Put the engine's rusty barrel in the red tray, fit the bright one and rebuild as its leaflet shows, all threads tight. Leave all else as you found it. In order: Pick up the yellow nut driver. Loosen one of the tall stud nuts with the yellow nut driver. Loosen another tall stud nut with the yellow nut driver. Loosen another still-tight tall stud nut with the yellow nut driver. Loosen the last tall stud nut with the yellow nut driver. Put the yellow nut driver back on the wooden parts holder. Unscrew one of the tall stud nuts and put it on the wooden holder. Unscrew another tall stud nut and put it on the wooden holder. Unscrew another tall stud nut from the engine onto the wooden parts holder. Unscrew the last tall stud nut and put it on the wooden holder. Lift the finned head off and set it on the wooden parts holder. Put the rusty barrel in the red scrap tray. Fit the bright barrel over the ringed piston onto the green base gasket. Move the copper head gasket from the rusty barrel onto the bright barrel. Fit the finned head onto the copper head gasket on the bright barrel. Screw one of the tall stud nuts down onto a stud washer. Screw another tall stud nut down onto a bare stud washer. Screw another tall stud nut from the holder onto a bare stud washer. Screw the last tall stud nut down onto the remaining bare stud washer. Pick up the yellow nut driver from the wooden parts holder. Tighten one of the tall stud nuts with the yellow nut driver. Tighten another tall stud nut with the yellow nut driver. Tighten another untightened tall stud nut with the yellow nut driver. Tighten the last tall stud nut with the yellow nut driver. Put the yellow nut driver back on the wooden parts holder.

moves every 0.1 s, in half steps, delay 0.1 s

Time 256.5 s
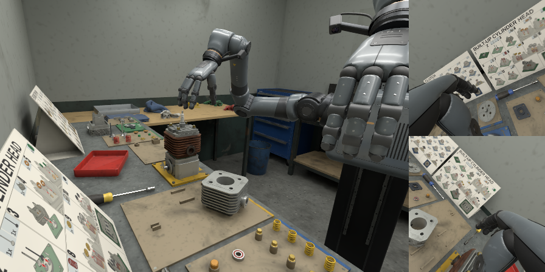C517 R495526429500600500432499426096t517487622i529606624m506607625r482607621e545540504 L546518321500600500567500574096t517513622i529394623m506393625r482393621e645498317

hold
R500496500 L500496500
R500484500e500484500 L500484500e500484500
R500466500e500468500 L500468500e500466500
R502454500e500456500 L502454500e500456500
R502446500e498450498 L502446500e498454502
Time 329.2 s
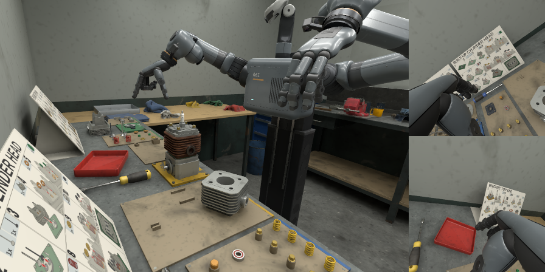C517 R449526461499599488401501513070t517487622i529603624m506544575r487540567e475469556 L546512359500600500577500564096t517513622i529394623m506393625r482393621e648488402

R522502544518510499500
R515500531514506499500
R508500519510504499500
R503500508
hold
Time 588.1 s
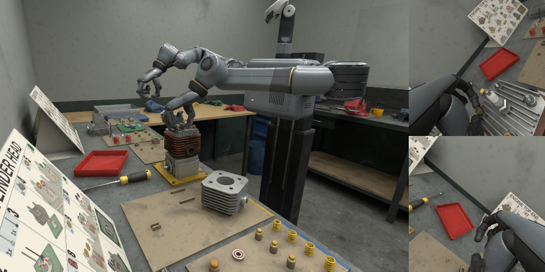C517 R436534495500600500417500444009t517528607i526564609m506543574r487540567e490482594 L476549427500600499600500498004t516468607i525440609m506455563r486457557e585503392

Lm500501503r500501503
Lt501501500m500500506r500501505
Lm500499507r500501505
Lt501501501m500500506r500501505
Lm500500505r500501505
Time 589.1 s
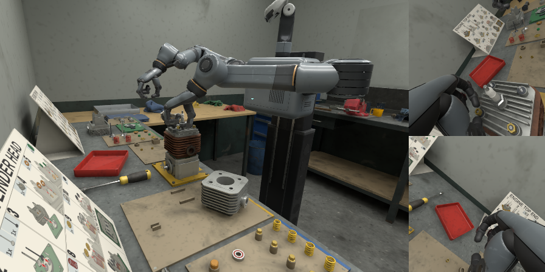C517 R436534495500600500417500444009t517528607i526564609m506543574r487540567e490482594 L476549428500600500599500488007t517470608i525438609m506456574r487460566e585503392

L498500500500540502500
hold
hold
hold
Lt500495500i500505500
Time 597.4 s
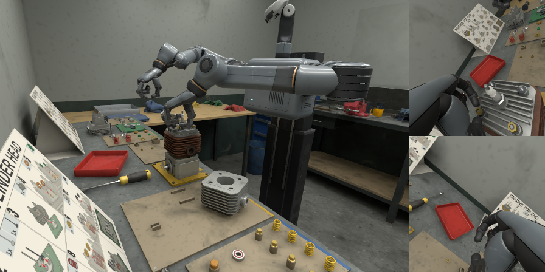C517 R436534495500600500417500444009t517528607i526564609m506543574r487540567e490482594 L476549427500600500599500490007t517470608i525437609m506456573r487460566e585505392

L496498502500564500500
L496498502502530502500
hold
hold
L502498500500500500500
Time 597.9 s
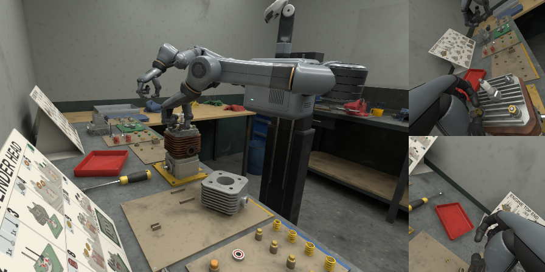C517 R436534495500600500417500444009t517528607i526564609m506543574r487540567e490482594 L475549428500600500588500452007t517470608i525438609m506456575r487460566e583505392

Lt500495500i499505500
L500500498
Li499505500
Lt500497500i499505500
Li500500499
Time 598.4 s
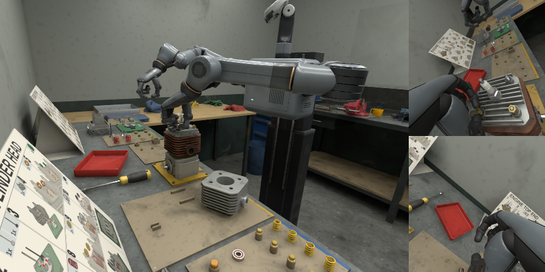C517 R436534495500600500417500444009t517528607i526564609m506543574r487540567e490482594 L475549428500600500588500452000t517466608i525443609m506456575r487460566e583505392

L502500500500498500500t500502499i500501499
Lt501499498i500503498m500500499r500500499
L500500500500498500500t501496497i499507497m500500497r500500497
L500500500
L502500498500490500500m500500497r500500497
Re500500498 L504500498500458500500t501497499i500505498m500500497r500500497e512504495
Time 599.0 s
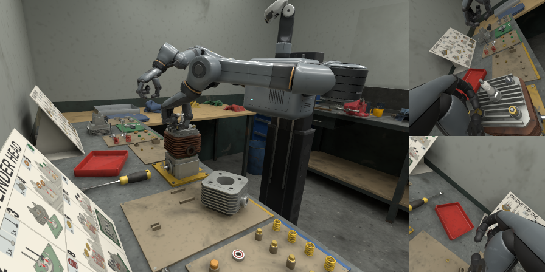C517 R436534495500600500417500444009t517528607i526564609m506543574r487540567e490482594 L475549428500600500589500455000t517465606i525444609m506456572r487460564e583505392

L506500498498426500500t501498499i500504498m500500497e514534497
L506500498498406500500t501497499m500500497r500500497e496546504
L506500498500394500500t501496499i500505497m500500497
L506500500500386500500i500506497m500500497r500499497
L504500502498384500500m500500497
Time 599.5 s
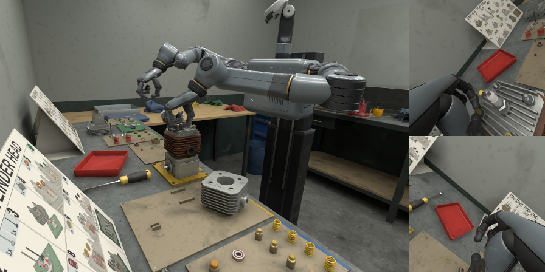C517 R436534495500600500417500444009t517528607i526564609m506543574r487540567e490482594 L476549427501600501595499531000t517465606i525444609m506456567r487460559e580512394

L504498502498410502500t501495498i499507496m500500497r500499498e442486527
L502498500498456500500t501494498i499507497m500499498r500499499
L500496498r500499499
L502494498
L502494500i499505497r500499499
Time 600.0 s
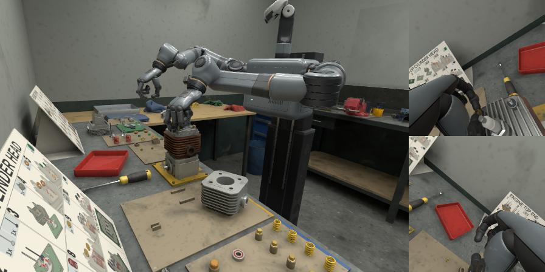C517 R436534495500600500417500444009t517528607i526564609m506543574r487540567e490482594 L477549427500600500567500574000t516465607i525445609m506455564r487458557e572511398

L500492500i499506496
hold
L500492500500500502500
hold
hold
L500498498500504500500t501497499i500503498
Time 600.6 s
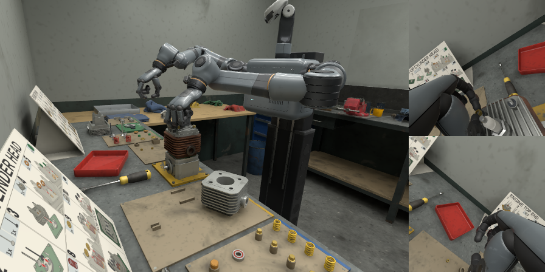C517 R436534495500600500417500444009t517528607i526564609m506543574r487540567e490482594 L477549428500600500567500574000t516465607i525445610m506455564r486457556e572510398

L500502498500516500500t500500499i500500499
L500504500500554500500t500501499i500499500
L498504498500594500500i500498500
L498502498502612500500t500502500i500498500e562492473
L498502498502610500500t500503500i500497500e547476480
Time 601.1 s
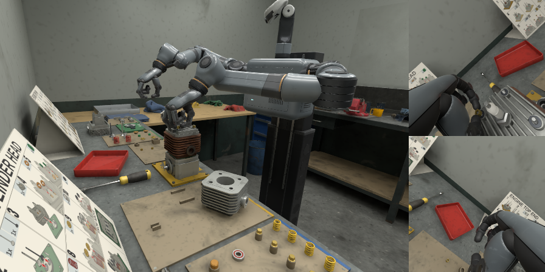C517 R436534495500600500417500444009t517528607i526564609m506543574r487540567e490482594 L476549427501600500597499523002t516467607i525442610m506455564r486457556e582510393

L498500500502572502500t501504501i501493500m500501504r500501504
L500498502502528502500t501502500i501494499m500500506r500503506
Lt501500500i500496499m500500506r500502507
Li500500499m500500506r500501506
L500502500i500501500m500501505r500500504
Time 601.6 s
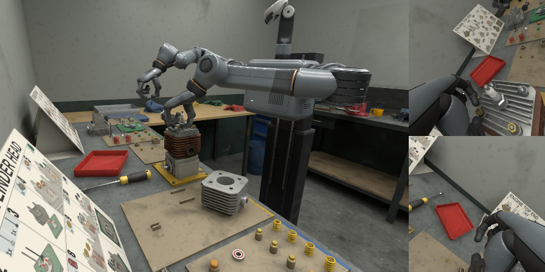C517 R436534495500600500417500444009t517528607i526564609m506543574r487540567e490483594 L476549427500600500600500490008t517470607i526436609m506456571r487460564e585508392

Lr500500503
L500502502500516500500i500501500m500500502
L498502502500548500500i500501500
L498502500500556500500
L498500500500532502500
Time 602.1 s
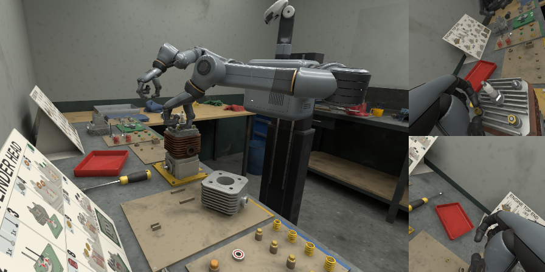C517 R436534495500600500417500444009t517528607i526564609m506543574r487540567e490483594 L476549428500600500594500465006t517469607i525438609m506456575r487460567e584508392

L500500502500510500500
L500498502
hold
Lt500496500i499505500
hold
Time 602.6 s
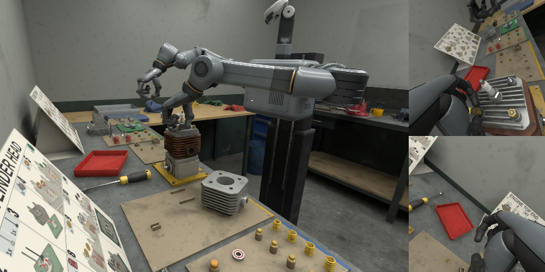C517 R436534495500600500417500444009t517528607i526564609m506543574r487540567e490483594 L476549428500600500592500460006t517469607i525438609m506456575r487460567e583508392

L500498500i499505500
L500498500500498500500t500497500i499505500
Li500499500
Lt500501500i500501499
Lt501499499i500504498m500500499r500500499
L500500500500498500500t501496498i499507497m500500497r500500497
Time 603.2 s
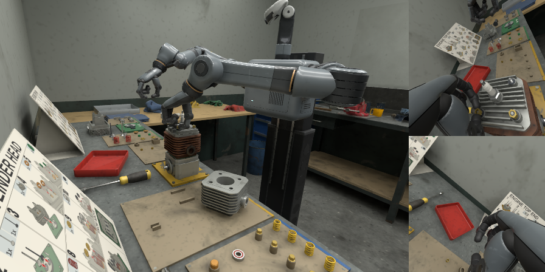C517 R436534495500600500417500444009t517528607i526564609m506543574r487540567e490483594 L475549428500600500592500461000t517466607i525442609m506456575r487460567e583508392

Lt501496498
L502500500500496500500m500500497r500500497
L504500500500478500500m500500497r500500497e504510500
L506500498500440500500t501496499m500500497r500500497e506518500
L506500498500408500500t501495498i499506497m500500497r500500497
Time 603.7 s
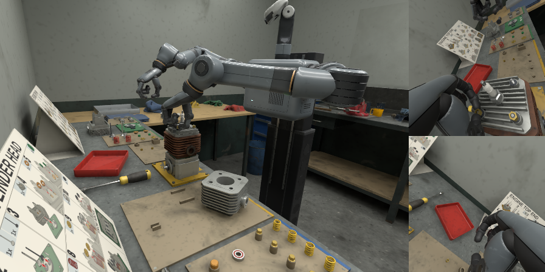C517 R436534495500600500417500444009t517528607i526564609m506543574r487540567e490482594 L475549428501600500597499474000t517465607i525444609m506456570r487459562e584510392

L506500500500396500500t501494498i499507496m500500497r500500497
R500498500 L506500500500392500500m500500497
L504500500498392500500m500500497r500499498
L504498502498408500500m500500497r500499498e442486527
L502496502498450500500m500499498
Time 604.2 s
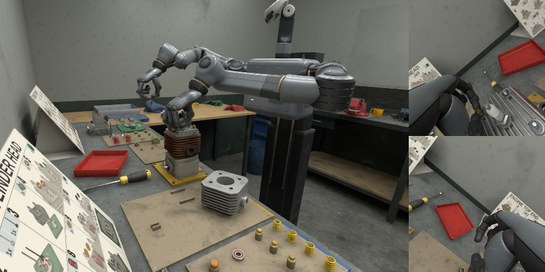C517 R436534495500600500417500444009t517528607i526564609m506543574r487540567e490482594 L477549427501600501582499557000t516465607i525445609m506456566r487459558e576512396

hold
L502498498r500499499
L500496498
L500496500
L500496500
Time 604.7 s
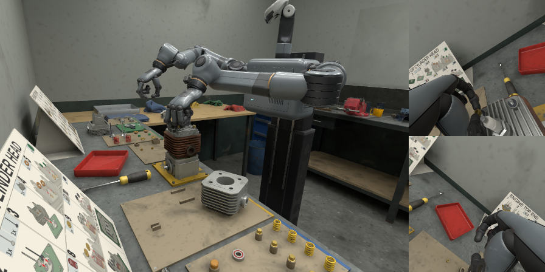C517 R436534495500600500417500444009t517528607i526564609m506543574r487540567e490482594 L477548427500600500567500574000t516465607i525445609m506455564r486458556e572510398

hold
hold
hold
L500498500
L500496502
L500496502
